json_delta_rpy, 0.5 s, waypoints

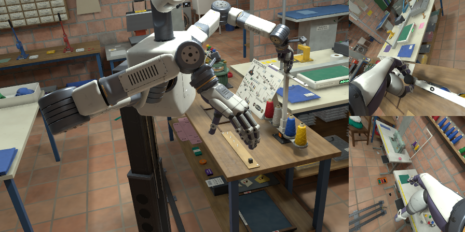R 360 -421 560, 0 -1 -100, 96 -29 0, 96, tips 15 -12 123, 21 106 124, 4 106 125, -13 107 122, -28 104 102. L 491 536 411, 0 0 -100, -26 -97 0, 33, tips 15 -23 124, 24 -72 125, 6 -71 126, -10 -40 66, -21 -39 59. Base. Camera 471 -1135 976, -31 84 -44, 95 30 -10

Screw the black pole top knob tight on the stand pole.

{"right": {"position": {"x": -1.6, "y": 1.7, "z": 1.2}, "rotation": {"roll": 0.0, "pitch": -0.1, "yaw": 0.0}, "thumb": {"thumb_x": -0.1, "thumb_y": 0.0, "thumb_z": 0.0}}, "left": {"position": {"x": -0.8, "y": 1.8, "z": 0.4}, "rotation": {"roll": -0.1, "pitch": -0.1, "yaw": 0.0}, "grip": 0.33, "thumb": {"thumb_x": 0.0, "thumb_y": -2.6, "thumb_z": 0.0}, "index": {"index_x": -0.5, "index_y": 2.1, "index_z": 0.0}, "middle": {"middle_x": 0.0, "middle_y": 3.0, "middle_z": 0.0}, "ring": {"ring_x": 0.0, "ring_y": 0.0, "ring_z": 0.1}, "little": {"little_x": 0.1, "little_y": -0.1, "little_z": 0.1}}, "base": {"forward": 0.0, "left": 0.1, "turn_left": 0.0}}
